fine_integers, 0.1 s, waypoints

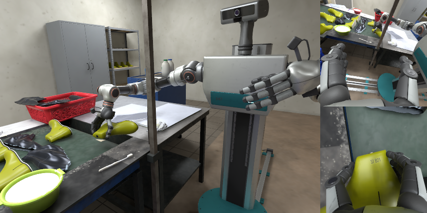R 469 -617 68, 38 -5 -92, -4 -100 3, 83, tips 0 -53 145, 23 37 146, 0 48 147, -23 52 146. L 486 119 379, -1 -93 -37, -99 -5 16, 126, tips 0 76 145, 23 -74 147, 0 -74 147, -23 -74 147. Base. Camera 1056 203 482, -78 -56 -27, -57 82 -3
46898,-61686,6779,30420,-438,6009,8346,0,-5318,14459,2303,3706,14638,0,4798,14652,-2303,5192,14600,48612,11918,37911,15694,-13358,8970,12610,0,7575,14485,2303,-7409,14653,0,-7409,14652,-2303,-7409,14653,0,0,0

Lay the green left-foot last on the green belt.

50911,-67317,7049,30379,-935,5993,6922,0,-2590,14324,2303,2696,14539,0,2443,14426,-2303,2520,14398,48575,11974,37919,15683,-13356,8974,12610,0,7575,14485,2303,-7410,14652,0,-7410,14652,-2303,-7410,14652,15,-1,-1
